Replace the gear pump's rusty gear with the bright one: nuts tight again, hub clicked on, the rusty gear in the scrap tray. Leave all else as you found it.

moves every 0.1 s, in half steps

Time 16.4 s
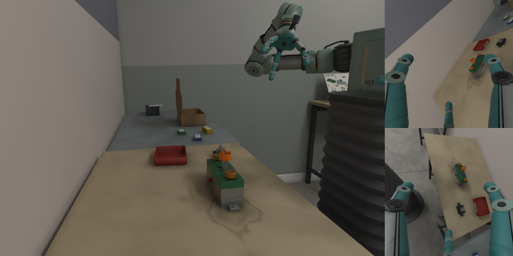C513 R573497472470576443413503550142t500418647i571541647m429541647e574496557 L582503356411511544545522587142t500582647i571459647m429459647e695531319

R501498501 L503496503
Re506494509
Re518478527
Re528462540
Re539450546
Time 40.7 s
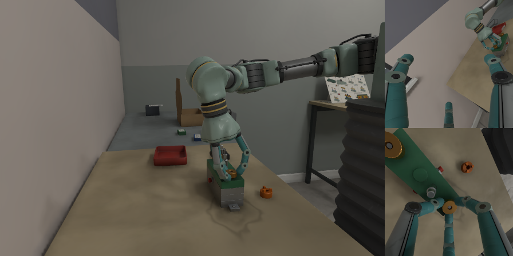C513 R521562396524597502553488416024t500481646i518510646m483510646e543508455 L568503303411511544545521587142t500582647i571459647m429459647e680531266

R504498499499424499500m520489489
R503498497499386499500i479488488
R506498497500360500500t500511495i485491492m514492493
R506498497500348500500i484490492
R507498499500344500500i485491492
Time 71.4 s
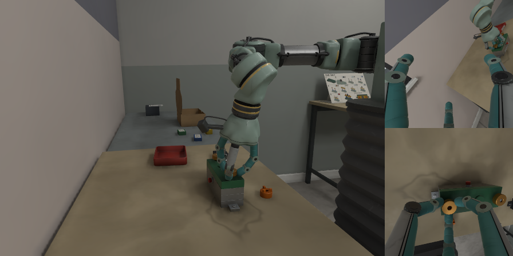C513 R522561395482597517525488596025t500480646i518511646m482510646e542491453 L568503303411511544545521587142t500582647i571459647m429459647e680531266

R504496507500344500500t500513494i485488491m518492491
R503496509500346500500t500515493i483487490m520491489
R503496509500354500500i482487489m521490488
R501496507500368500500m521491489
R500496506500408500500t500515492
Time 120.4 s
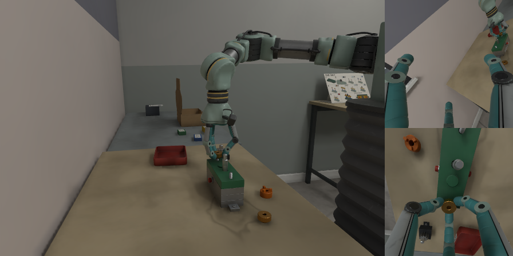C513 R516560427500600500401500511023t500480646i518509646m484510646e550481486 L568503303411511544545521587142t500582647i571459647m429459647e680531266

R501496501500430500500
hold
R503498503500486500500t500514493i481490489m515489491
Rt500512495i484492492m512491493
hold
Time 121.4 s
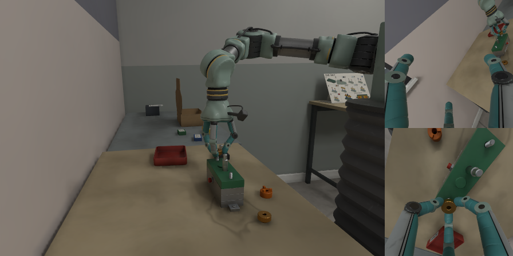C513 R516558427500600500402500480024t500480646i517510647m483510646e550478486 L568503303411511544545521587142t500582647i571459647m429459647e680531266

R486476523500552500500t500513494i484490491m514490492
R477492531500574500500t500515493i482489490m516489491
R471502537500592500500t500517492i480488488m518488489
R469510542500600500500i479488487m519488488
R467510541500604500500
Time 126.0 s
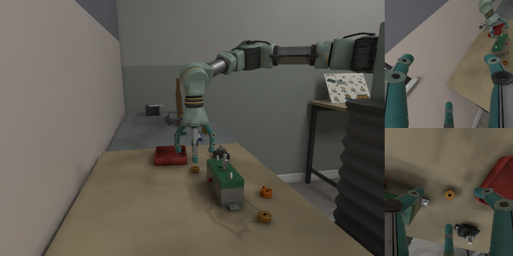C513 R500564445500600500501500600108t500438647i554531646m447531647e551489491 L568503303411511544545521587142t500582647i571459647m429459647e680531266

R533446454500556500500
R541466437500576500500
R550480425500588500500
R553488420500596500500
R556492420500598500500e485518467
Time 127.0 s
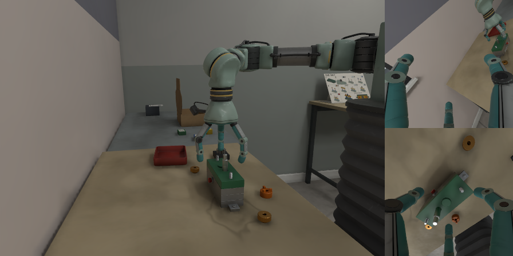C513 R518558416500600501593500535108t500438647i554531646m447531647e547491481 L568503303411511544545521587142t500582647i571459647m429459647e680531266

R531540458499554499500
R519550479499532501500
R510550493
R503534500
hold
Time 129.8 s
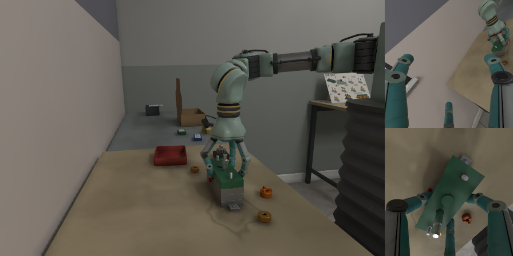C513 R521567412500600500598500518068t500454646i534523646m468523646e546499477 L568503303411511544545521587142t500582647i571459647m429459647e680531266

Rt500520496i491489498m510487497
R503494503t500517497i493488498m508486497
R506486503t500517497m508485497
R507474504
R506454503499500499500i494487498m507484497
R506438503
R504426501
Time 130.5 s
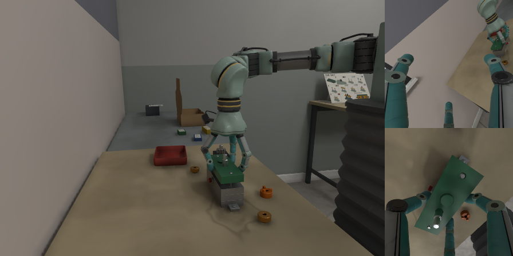C513 R522563412500600500598500518068t500453647i534522646m468521646e546496478 L567503303411511544545521587142t500582647i571459647m429459647e680531266

R503422503i496488498m506485497
R504422504
R510432516
R522448534i497488498m505485497
R538468561
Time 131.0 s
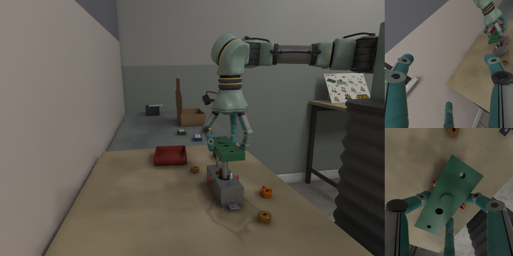C513 R523549413500600500598500518068t500453647i534521646m468520646e547487480 L568503303411511544545521587142t500582647i571459647m429459647e680531266

R553484588i498487498m504485497
R564494608
R571500618
R567512611
R557530595
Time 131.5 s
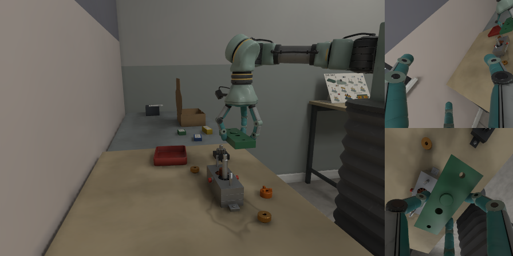C513 R535549433500600500598500517068t500452647i534521646m468520646e557487500 L568502304411511544545521587142t500582647i571459647m429459647e680531266

R542550568
R527568541
R514580520
R507586507
R504588504
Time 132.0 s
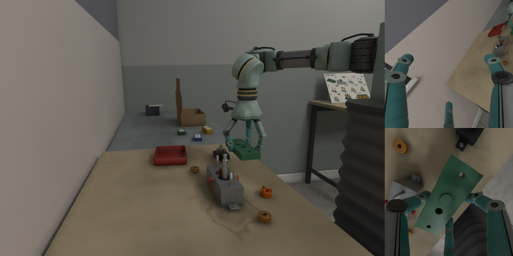C513 R540563442501600500598499517068t500452647i534521646m468520646e562495508 L568503304411511544545521587142t500582647i571459647m429459647e680531266

R504588501501500501500
R503580503
R503566500
R503546500
R503524500
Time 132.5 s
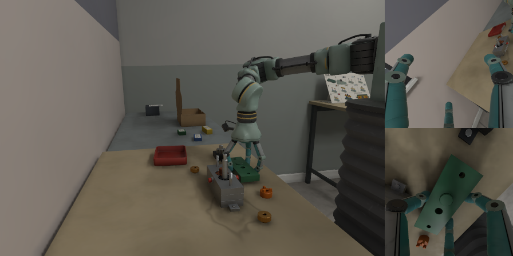C513 R540579442500600501598499517068t500452647i534520646m468520646e562504507 L568503304411511544545521587142t500582647i571459647m429459647e680531266

hold
R501498501
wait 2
R501500501t500515497i497494499m504490498
Rt500505500i500497500m501496500
Rt500499500i501500500m499500500
Rt500498500i502501500m498501500
Rt500497500i503501500m497501500
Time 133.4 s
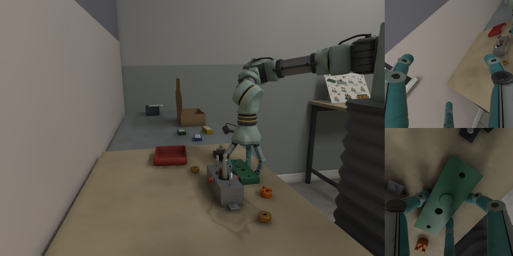C513 R540580442500600500598500517071t500450647i535522646m467521646e562505507 L568503303411511544545521587142t500582647i571459647m429459647e680531266

Rt500496500i505501500m496501500
Rt500489500i516507500m483508500
Rt500487500i518509500m480510500
Rt500493500i513507500m485508500
Rm493503500
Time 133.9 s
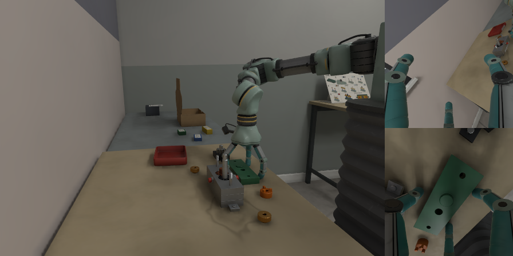C513 R540580442500600500598500517106t500437647i552530647m448531647e562505507 L568503303411511544545521587142t500582647i571459647m429459647e680531266

hold
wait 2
R501496501
R501494501
R501482501
R501468501
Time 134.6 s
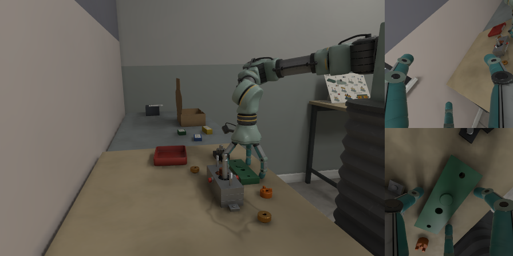C513 R540579442500600500598500517108t500438647i553531647m446531647e562504507 L568503303411511544545521587142t500582647i571459647m429459647e680531266

R501456501
R503452500
R503464500
hold
hold
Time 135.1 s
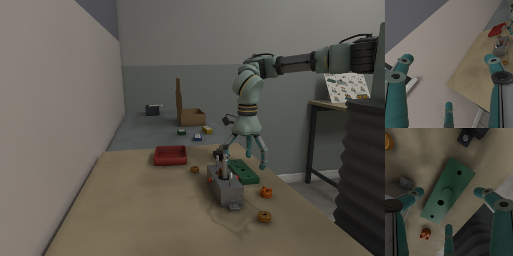C513 R540572442500600500598500517108t500438647i553531647m446531647e562501508 L568503303411511544545521587142t500582647i571459647m429459647e680531266

hold
hold
R497490497500494500500t500509500i493496500m507496500
R492480489500488500500t500513500i489494500m510494500
R479466473500476500500i489494500m510494500
R466454457500464500500i490494500m510494500
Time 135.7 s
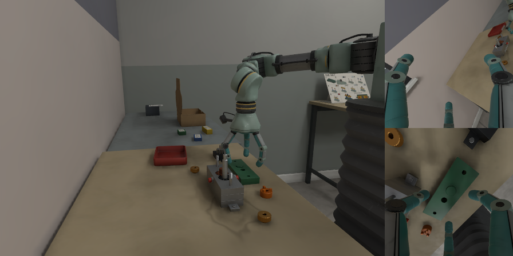C513 R538569440500600500597500525085t500450647i543525647m456525647e561499506 L568502304411511544545521587142t500582647i571459647m429459647e680531266

R454440442500450500500t500503500i490494500m510494500
R445432430500438500500t500503500i490494500m510494500
R438424423500432500500t500508500i490494500m511494500
R437422422499430501500t500512500i490494500m511494500
R441424426499434501500t500512500i490494500m511494500
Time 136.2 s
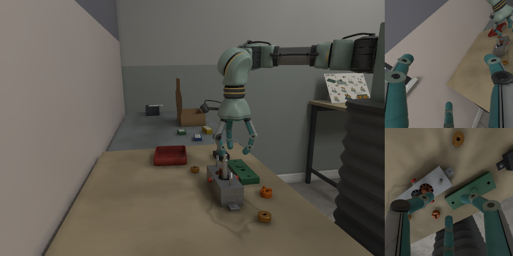C513 R526556425500600501578500563054t500461647i528516647m472516647e552490492 L568503303411511544545521587142t500582647i571459647m429459647e680531266

R447430432499440501500t500513500i490494500m511494500
R457444445500450500500t500513500i496497500m505497500
R466460457500462500500t500512500i495497500m505497500
R480484474500476500500t500507500
R490504487499486501500t500503499i496498499m504498499
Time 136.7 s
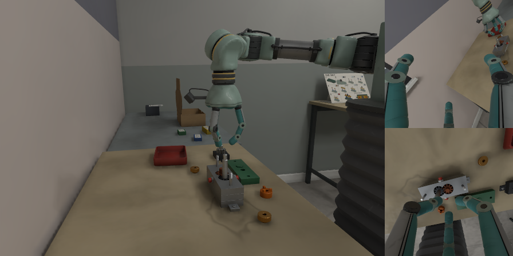C513 R518547415500600501556499583029t500477647i520511647m481511647e547482480 L568503303411511544545521587142t500582647i571459647m429459647e680531266

R497510497t500502500i498499500m501499500
Rt500501500
hold
R501500501500500500500
hold
hold
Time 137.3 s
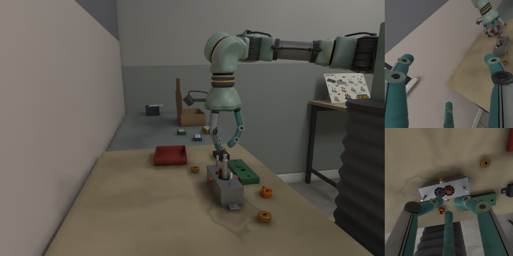C513 R518549415500600500554500584027t500479647i518511647m481511647e547483479 L568503303411511544545521587142t500582647i571459647m429459647e680531266

R503498503
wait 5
R501512501
R501528501
R503552503
R501568504
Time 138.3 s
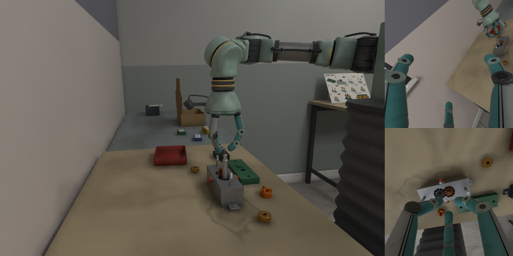C513 R518553415500600500554500584027t500479647i518510647m481511647e547485479 L568503303411511544545521587142t500582647i571459647m429459647e680531266

R501572504
R503568503
R501556501
R503544503
R503526503
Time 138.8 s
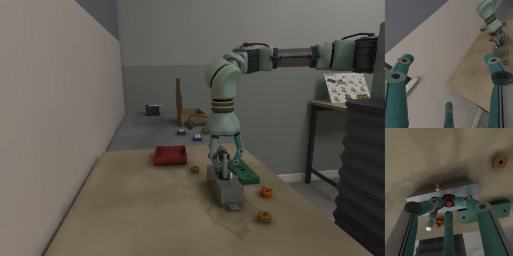C513 R518566415500600500554500584027t500479647i518510647m481511647e546493478 L568503303411511544545521587142t500582647i571459647m429459647e680531266

R503512503
hold
hold
hold
Rt500505500i496498500m504498500
Rt500506500i495497500m505497500
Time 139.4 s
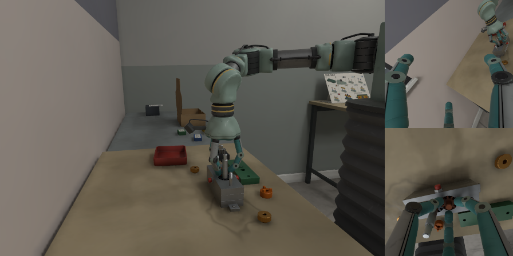C513 R518568415500600500554500584023t500481647i517510647m483510647e546494478 L568503303411511544545521587142t500582647i571459647m429459647e680531266

Rt500506500m505497500
Rt500506500i495497500m505497500
Rt500506500i495497500m505497500
Rt500502500i495497500m506497500
Rt500500499i499500499m506497499
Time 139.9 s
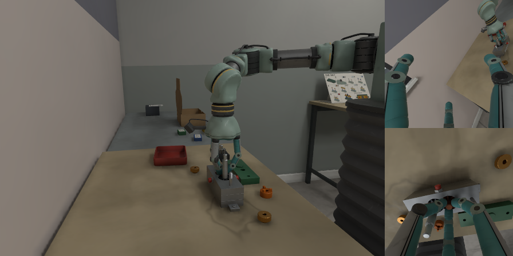C513 R518567415500600500554500584011t500486648i512507648m489506648e546494478 L568503303411511544545521587142t500582647i571459647m429459647e680531266

Rt500506497i494497497m505497497
Rt500510496i489494494m509495494
Rt500511495i488493493m510495493
Rm510494494
Rt500509496
R501496504i489492494
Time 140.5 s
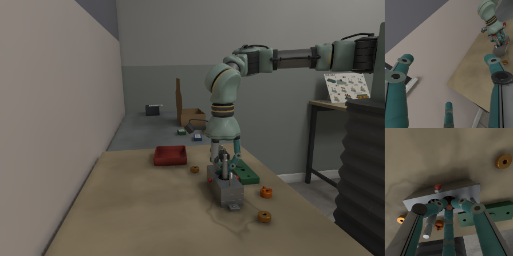C513 R518568415500600500554500584009t500488647i511507647m490506647e546494478 L568503303411511544545521587142t500582647i571459647m429459647e680531266

R501482504
R500468503
R501448501
R503438503
R501428504
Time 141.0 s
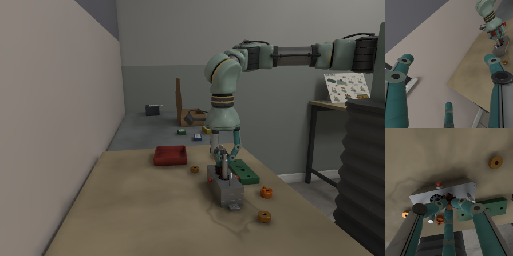C513 R518560415500600500554500584009t500488647i512507647m490506647e546491479 L568503303411511544545521587142t500582647i571459647m429459647e680531266

R499430510499504501500t500511495i487491492m512493493
R487436524499510507500t500512494i486490491m513493492
R476450544498516513500i485490491m514492492
R460470570497526520500
R447490594496536527500
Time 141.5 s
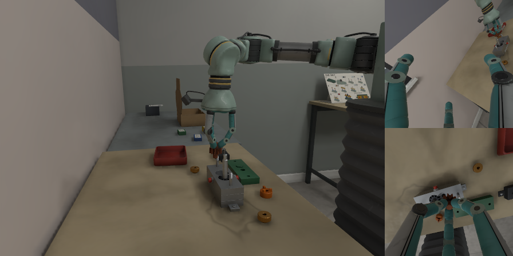C513 R513550422492600499562505578008t500488647i511507647m490506647e549484484 L568503303411511544545521587142t500582647i571459647m429459647e680531266

R438506608491542531500
R434514615490544532500
R431514618487546535500
R431514618487546535500
R431514618484544535500
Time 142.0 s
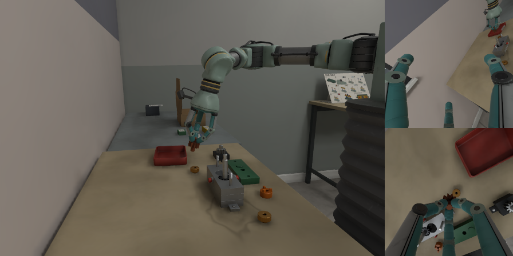C513 R499553445470595498579527554008t500488647i511507647m490506647e557489501 L568503304411511544545521587142t500582647i571459647m429459647e680531266

R431514618481542535500
R431516618479542535500
R431516618477542534500
R433516617474540534500e548536548
R434514613476538532500e542532540
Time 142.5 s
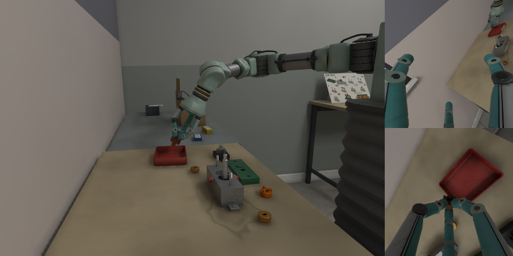C513 R484557468448585496582552524008t500488647i511507647m490506647e568497514 L568502304411511544545521587142t500582647i571459647m429459647e680531266

R443512599477532528500e537530531
R456514580481526524500e527528521
R471520554486518517500e517526511
R486526528i486489491e504520501
R494522511
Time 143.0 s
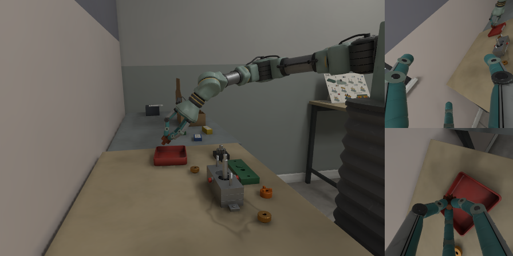C513 R475561481436577495577564506008t500488647i512507647m490506647e573502519 L568502304411511544545522587142t500582647i571459647m429459647e680531266

hold
hold
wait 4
R503496497
hold
hold
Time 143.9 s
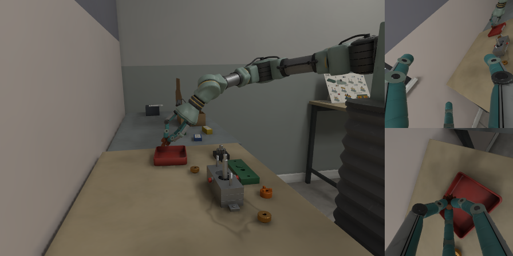C513 R475562481436577495577564506008t500488647i512507647m490506647e573503519 L568503304411511544545521587142t500582647i571459647m429459647e680531266

hold
hold
R506510494
R510526490500498500500
R510546490
R509554494
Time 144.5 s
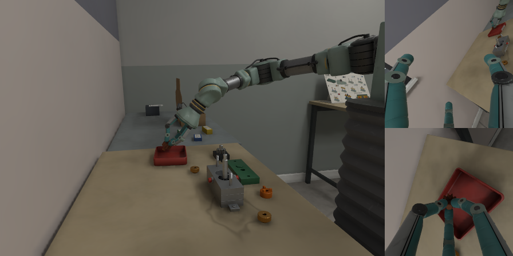C513 R476567479436577495577564507008t500488647i512507647m490506647e573505518 L568503304411511544545521587142t500582647i571459647m429459647e680531266

R504548499
R504538499
R503522500
hold
hold
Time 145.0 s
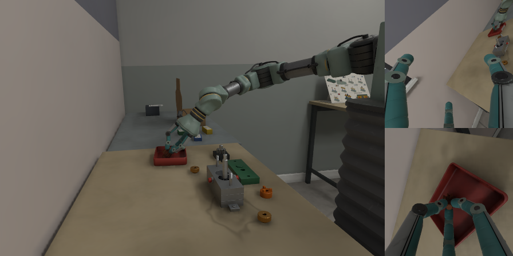C513 R476573479436577495577564507008t500488647i512507647m490506647e572508517 L568502304411511544545521587142t500582647i571459647m429459647e680531266

hold
hold
Rt501509496i489492493m510494494
Rt500503499i496497498m503498498
Rt500499500i501500500m499500500
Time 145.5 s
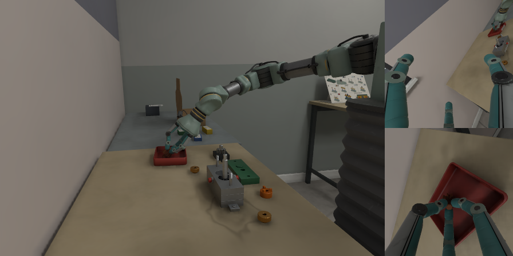C513 R476573479436577495576564507010t500488647i512507647m489506647e572509517 L568503304411511544545521587142t500582647i571459647m429459647e680531266

Rt500498500i502501500m498501500
Rt500497500i503501500m498501500
Rt500496500i503502500m497502500
R500498500t500490500i506503500m493504500
Rt500490499i504503499
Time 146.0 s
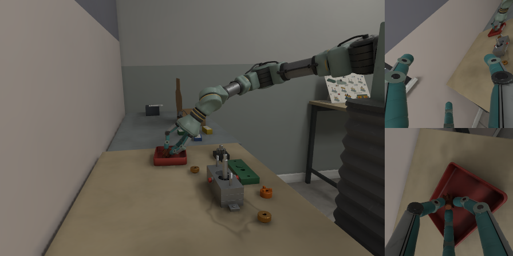C513 R476574479436577495577564507023t500480647i517510647m484509647e572509517 L568503304411511544545521587142t500582647i571459647m429459647e680531266

hold
Rt500499500
Rt500502501
hold
R504494501
R511486503
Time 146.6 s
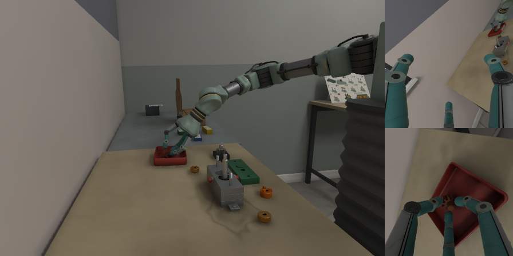C513 R476573479436577495577564507028t500478647i519511646m481511647e572509517 L568502304411511544545521587142t500582647i571459647m429459647e680531266

R520474503
R525456503
R530444502
R528436500501498499500
R530436502504496493500
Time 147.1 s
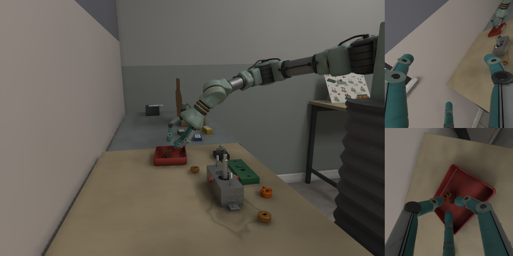C513 R481566480436577495577564507028t500478647i519511646m481511647e576505521 L568502304411511544545521587142t500582647i571459647m429459647e680531266

R547450502510490482500
R566464502514482469500
R593476501517474458500
R612478502519470448500e507454510
R626480502519466442500
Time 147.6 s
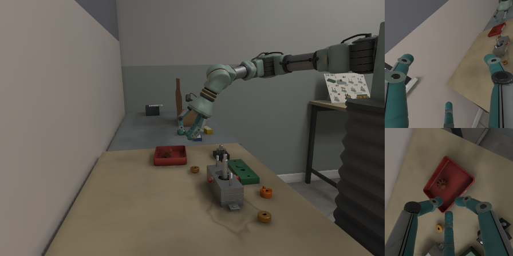C513 R494559480454589496586546522028t500478647i519511646m481511647e578498524 L568503304411511544545521587142t500582647i571459647m429459647e680531266

R629480502519462439500
R624482504515462441500
R615484502513464445500
R592494502509472455500
R568506501506478466500
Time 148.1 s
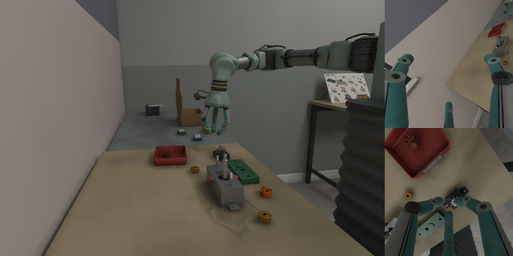C513 R519556481491600499588509547028t500478647i519511646m481511647e580491525 L568503304411511544545521587142t500582647i571459647m429459647e680531266

R541522502502488479500
R523530500500494489500
R510524501
hold
hold
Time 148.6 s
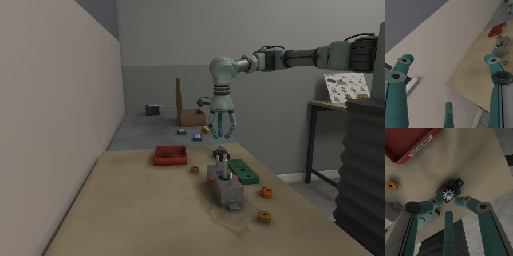C513 R524561481500600500586500551028t500478647i519511646m481511647e579492524 L568503304411511544545521587142t500582647i571459647m429459647e680531266

R503500500
hold
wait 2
R503508500500490500500
R503518500500480500500
R503532500500472500500
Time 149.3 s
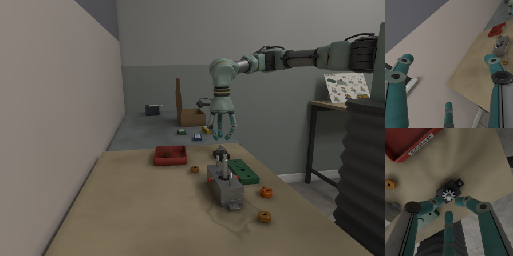C513 R524562481500600500584500555028t500478647i519511646m481511647e579493524 L568503304411511544545521587142t500582647i571459647m429459647e680531266

R501540499500470500500
R503544500500478500500
R503540500
R503526500
hold
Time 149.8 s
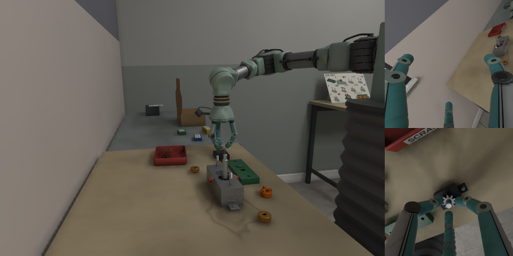C513 R525571481501600500575499566028t500478647i519511646m481511647e578495524 L568503304411511544545521587142t500582647i571459647m429459647e680531266

hold
hold
hold
Rt500506499i496498500m505497499
hold
Rt500506500i496497500m505497500
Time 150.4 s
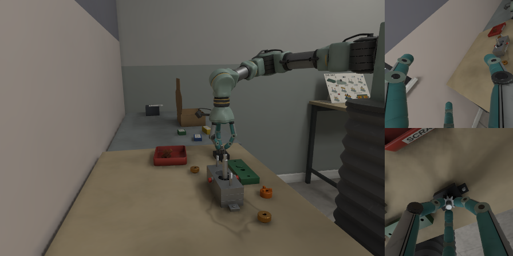C513 R524571481500600500575500566019t500484646i516510647m485509646e578496524 L568503304411511544545521587142t500582647i571459647m429459647e680531266

Rt500504500i496497500m504498500
Rt500504500i496497500m504498500
Rt500505500i496498500m505497500
Rt500499500i498499500
Rt500501499i498499499m501499499
Rt500506497i493496496m506497496
